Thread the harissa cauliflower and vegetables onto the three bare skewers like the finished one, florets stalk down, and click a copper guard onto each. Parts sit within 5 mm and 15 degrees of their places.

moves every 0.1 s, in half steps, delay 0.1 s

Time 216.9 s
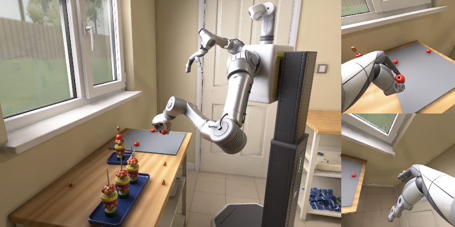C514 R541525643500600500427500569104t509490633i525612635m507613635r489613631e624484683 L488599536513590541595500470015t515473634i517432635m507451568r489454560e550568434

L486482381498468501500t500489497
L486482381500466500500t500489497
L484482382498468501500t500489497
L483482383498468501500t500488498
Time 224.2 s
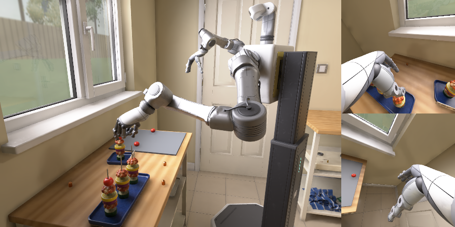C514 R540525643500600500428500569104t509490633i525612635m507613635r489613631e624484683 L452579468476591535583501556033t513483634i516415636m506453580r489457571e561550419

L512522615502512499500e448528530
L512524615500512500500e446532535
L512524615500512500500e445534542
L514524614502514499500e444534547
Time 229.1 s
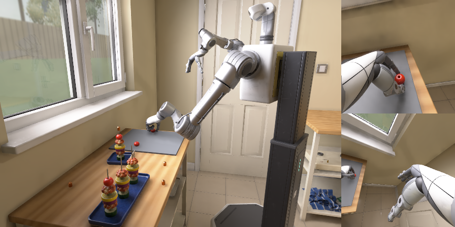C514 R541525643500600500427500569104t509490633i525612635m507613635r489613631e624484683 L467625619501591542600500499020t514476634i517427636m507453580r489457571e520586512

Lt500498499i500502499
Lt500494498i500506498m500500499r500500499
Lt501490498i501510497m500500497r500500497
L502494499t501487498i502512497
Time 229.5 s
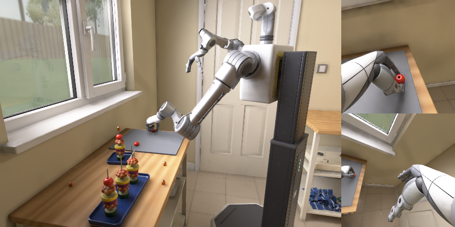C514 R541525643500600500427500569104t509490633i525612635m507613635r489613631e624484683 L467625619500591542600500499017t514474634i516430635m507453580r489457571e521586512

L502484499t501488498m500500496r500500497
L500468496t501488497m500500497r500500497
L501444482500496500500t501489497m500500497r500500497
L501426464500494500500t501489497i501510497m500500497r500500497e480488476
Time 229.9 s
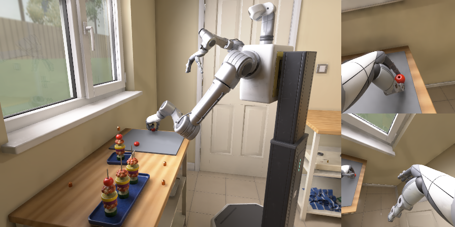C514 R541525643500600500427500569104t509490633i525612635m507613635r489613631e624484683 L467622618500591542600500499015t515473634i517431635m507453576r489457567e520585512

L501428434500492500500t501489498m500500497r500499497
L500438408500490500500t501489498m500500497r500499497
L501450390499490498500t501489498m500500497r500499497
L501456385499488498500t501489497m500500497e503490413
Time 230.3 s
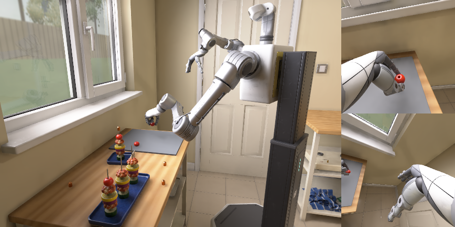C514 R541525643500600500427500569104t509490633i525612635m507613635r489613631e624484683 L467609607498590543600500504014t515473634i517431635m507453572r489456564e518584503

L500462384500488500500t501489497m500500497r500499498
L499462386498488501500t501489497m500499498
L499462386497488499500t501489498m500499498r500498499
L501460385499486498500t501489498e514478415
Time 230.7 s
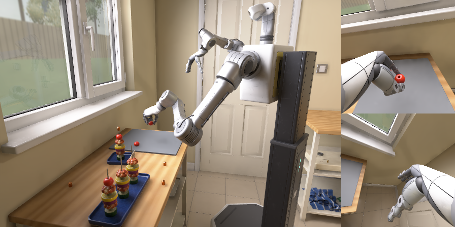C514 R541525643500600500427500569104t509490633i525612635m507613635r489613631e624484683 L466601583494590542599500512014t515472634i517431635m507452569r489455561e520582484

L500460384500486500500t501489498e517474411
L500462384500486500500t501489498e522472411
L500464384498488501500t501489498
L500466384497488499500t501489497
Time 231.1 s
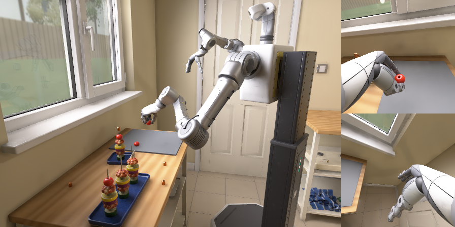C514 R541525643500600500427500569104t509490633i525612635m507613635r489613631e624484683 L465593560491590542598500522015t515472634i517431635m507452568r489453560e524578466

L500468384497486499500t501489497
L502472383500486500500t501489497e545464419
L502474383500486500500t501489498e551462418
L502476383498486501500t500489498e555460423
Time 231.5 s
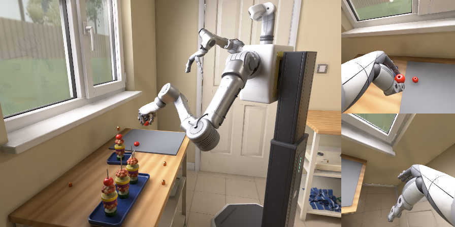C514 R540525643500600500427500569104t509490633i525612635m507613635r489613631e624484683 L465587537488590541595499530015t515472634i517431635m507452568r489453560e532571448

L502476383498486501500t500489498
L502478383498486501500t501489498
L500482384498488501500t501489497
L500486382498486501500t501489497
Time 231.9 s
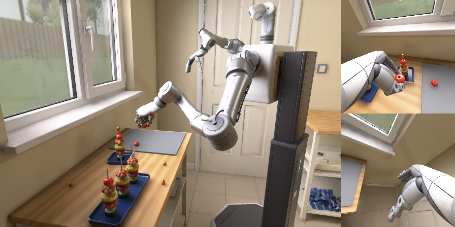C514 R541525643500600500427500569104t509490633i525612635m507613635r489613631e624484683 L464582513484591539592500539015t515473634i517431635m507452568r489453560e545563433

L500488382500486500500t501489497e570470455
L502490383500486500500t501489498e570468460
L502490383498486501500t500489498
L502492383498486501500t500489498
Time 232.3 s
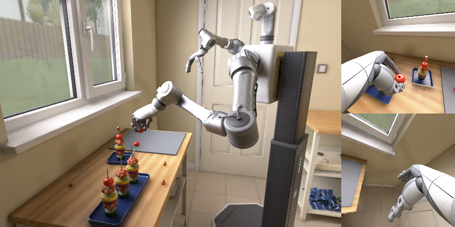C514 R541525643500600500427500569104t509490633i525612635m507613635r489613631e624484683 L463580489481590538588499547015t515472634i517431635m507452567r489453560e560557423

L501496381498486501500t501489498
L501498381498488501500t501489497
L501500381498488501500t501489497e549476482
L502500383499486503500t501489497e542474486
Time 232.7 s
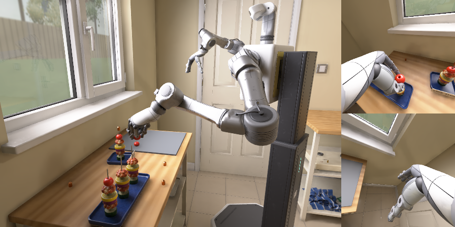C514 R541525643500600500427500569104t509490633i525612635m507613635r489613631e624484683 L463579464478591536584499555015t515472634i517431635m507452567r489453560e573552418

L502498392501486502500t501489498e534478489
L502498403500488500500t500489498
L503498429498492501500t500489498
L503498453498494501500t501489498
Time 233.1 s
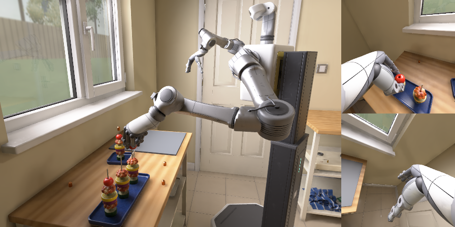C514 R541525643500600500427500569104t509490633i525612635m507613635r489613631e624484683 L462580442474590534579499562015t515472634i517431635m507452567r489453560e581547415

L502498479t501489498
Lt501489497
Lt501489497
Lt501489497
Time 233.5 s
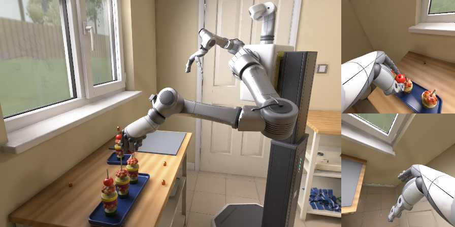C514 R540525643500600500427500569104t509490633i525612635m507613635r489613631e624484683 L462580435473591533577500564015t515472634i517431635m507452567r489453560e582546415

Lt501489498
Lt501489498
Lt501489498
Lt501489498
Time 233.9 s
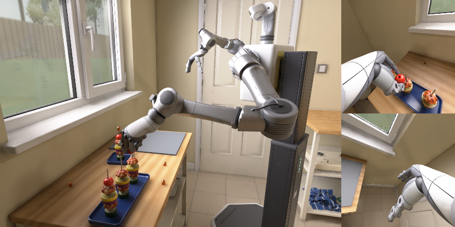C514 R541525643500600500427500569104t509490633i525612635m507613635r489613631e624484683 L462580435473591533577500564015t515472634i517431635m507452567r489453560e582546415

Lt501489497
Lt501489497
Lt501489497
Lt501489498
Lt500489498
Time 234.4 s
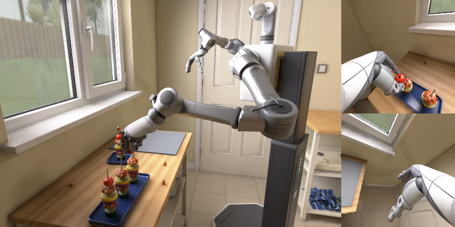C514 R541525643500600500427500569104t509490633i525612635m507613635r489613631e624484683 L462580435473591533577500564015t515472634i517431635m507452567r489453560e582546415

Lt500489498
Lt501489498
Lt501489497
L499498503t501489497
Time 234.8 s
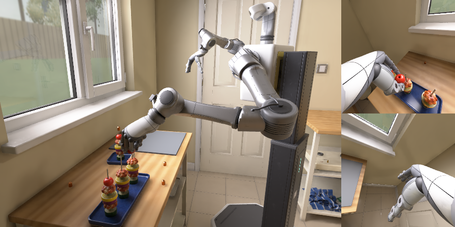C514 R541525643500600500427500569104t509490633i525612635m507613635r489613631e624484683 L462580435473591533577500564015t515472634i517431635m507452567r489453560e582546415

L491498504t501489497
L480498505t501489498
L469498505t501489498
L465500505t500489498
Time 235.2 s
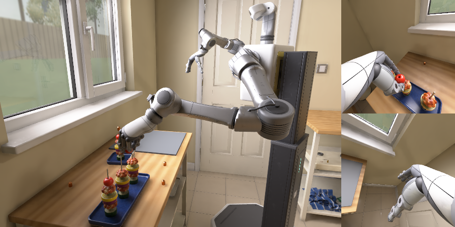C514 R541525643500600500427500569104t509490633i525612635m507613635r489613631e624484683 L459580436473591533577500564015t515472634i517431635m507452567r489453560e580546415

L467500504t501489498
L479502503t501489498
L492504501t501489497
L500510500t501489497
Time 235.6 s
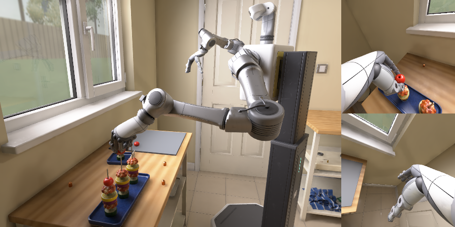C514 R540525643500600500427500569104t509490633i525612635m507613635r489613631e624484683 L452581437474591533577499564015t515472634i517431635m507452567r489453560e573547416

L503516501t501489497
L503528501t501489498
L503544501t501489498
L504552500t500490498
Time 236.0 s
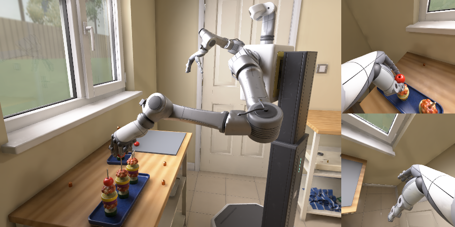C514 R541525643500600500427500569104t509490633i525612635m507613635r489613631e624484683 L452586437473591533577500564015t515472634i517431635m507452567r489453560e573550417

L504550500t500490498e503524512
L503538501t500490498
L503526501t500490498i501511497
L504514500t500490498
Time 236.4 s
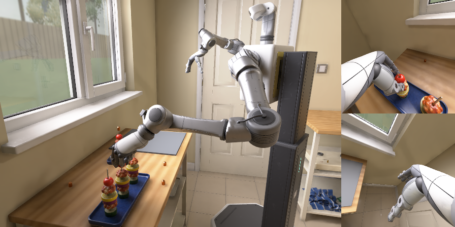C514 R541525643500600500427500569104t509490633i525612635m507613635r489613631e624484683 L452595437473591533577500564015t515472634i517431635m507452567r489453560e574555419

L504510500t500490498
L503506501t501490498
L503502501t501490498
Lt500490498
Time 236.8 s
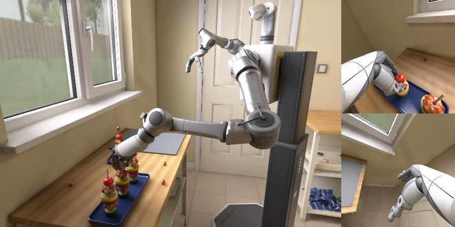C514 R540525643500600500428500569104t509490633i525612635m507613635r489613631e624484683 L452598437473591533577500564014t515472634i516431635m507452567r489453560e574556420

Lt500490498
Lt500490498
Lt500495499i501506499
L502500499t500500499i500501500
Lt500501500i500499500
L503496501
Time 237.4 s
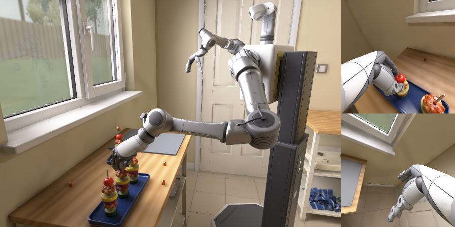C514 R541525643500600500427500569104t509490633i525612635m507613635r489613631e624484683 L452598437473591533577500564016t515473634i516430636m507452567r489453560e574557420

L504486500t500501500i500499499
L504474500i500499500
L503452503t499504500i500495500m500500501
L505424506t499507500i500489500m500501506r500502505
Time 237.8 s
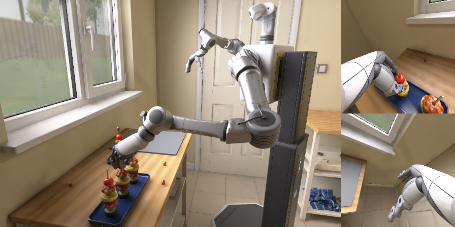C514 R540525643500600500427500569104t509490633i525612635m507613635r489613631e624484683 L452595437473591533577500564019t514475634i516428635m507452567r489453560e574556420

L512416527500502500500t498509500i500488500m500502508r500503507
L525432566500506500500t499506500m500502508r500503507e496472486
L532458595500510500500i500497500m500500506r500501506
L532482611500514500500m500499504
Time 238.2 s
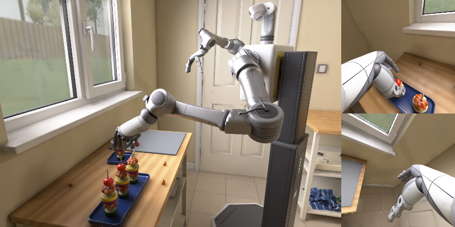C514 R541525643500600500428500569104t509490633i525612635m507613635r489613631e624484683 L456581446474591533579500562032t513483634i516416635m507454576r489457568e573549417

L526500616500514500500m500499503
L516514618502514499500r500500501
L507524618502514499500r500500501e453532523
L500530616502512499500e445534529
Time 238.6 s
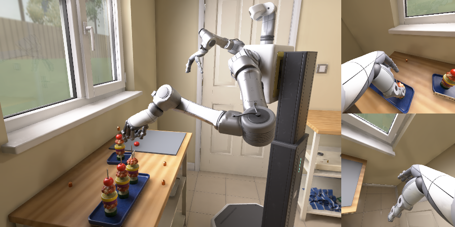C514 R541525643500600500428500569104t509490633i525612635m507613635r489613631e624484683 L460582469477591535584500554033t513484634i516416635m507453580r489456571e570554419

L496534614500510500500
L492534613500510500500
L491538612500510500500
L488538611502510499500
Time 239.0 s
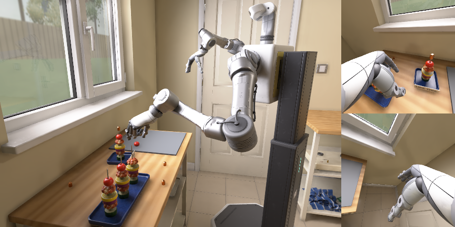C514 R540525643500600500427500569104t509490633i525612635m507613635r489613631e624484683 L459589493479591536588501548033t513484634i516416635m507453580r489456571e558562427

L486540610502508499500e437544561
L483542608502508499500e438544567
L484542606500508500500e444544571
L485542608501508502500e448542576
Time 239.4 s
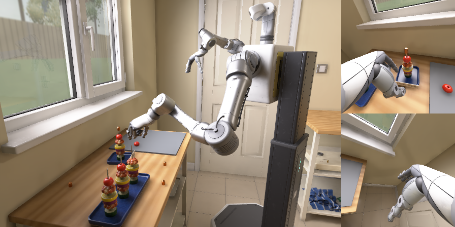C514 R540525643500600500428500569104t509490633i525612635m507613635r489613631e624484683 L455598515482591538590500543033t513484634i516416635m507453580r489456571e546572439

L483542608501508502500
L483544608502510499500
L483540604502510499500
L484538597500510500500
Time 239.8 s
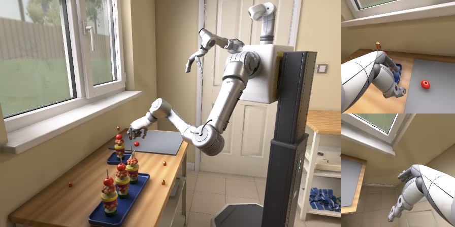C514 R541525643500600500428500569104t509490633i525612635m507613635r489613631e624484683 L452607537484591539593500538033t513484634i516416635m507453580r489456571e537580455

L489530577501508502500e473518562
L493520553e479510542
L497510528e489504525
L500502511e495502513
